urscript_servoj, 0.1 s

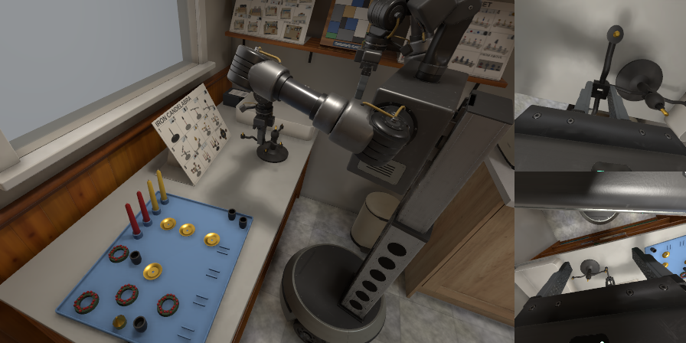R joints 154 3 -84 124 -46 53 -138, 210 15 462, 0 0 -100, -26 97 0, 110. L joints 103 10 -112 95 -69 11 13, 520 87 162, -1 0 -100, 31 -95 -1, 28. Torso joints 764. Base. Camera 0 866 766, 43 -64 -64, -79 -61 8
servoj([2.6811, 0.0579, -1.4679, 2.1653, -0.8079, 0.9180, -2.4124]) # right
rq_move(0) # right
servoj([1.7973, 0.1692, -1.9616, 1.6594, -1.2059, 0.1992, 0.2237]) # left
rq_move(191) # left
set_torso([0.764])
set_base([0.000, 0.000, 0.0000])

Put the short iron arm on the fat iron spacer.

servoj([2.6807, 0.0570, -1.4676, 2.1656, -0.8074, 0.9164, -2.4113]) # right
servoj([1.8120, 0.0383, -1.9310, 1.5288, -1.2286, 0.2556, 0.2285]) # left
rq_move(214) # left
set_base([0.000, 0.000, 0.0005])
